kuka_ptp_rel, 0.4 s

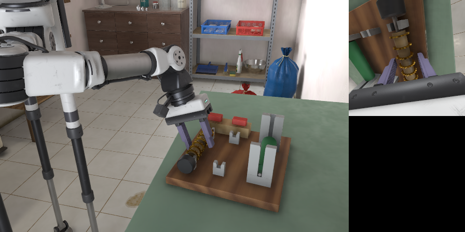R joints 42 96 -96 129 -111 76 167, 666 157 45, 36 8 -93, -90 -22 -37, 49. Torso joints 592. Camera 1025 -415 453, -55 71 -44, 80 60 -2

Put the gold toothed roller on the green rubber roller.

PTP_REL {A1 -0.10, A2 -0.17, A3 -0.51, A4 -0.01, A5 -0.55, A6 -0.29, A7 0.23}
GRIP(9.0)
SET_torso({t1 3.3})
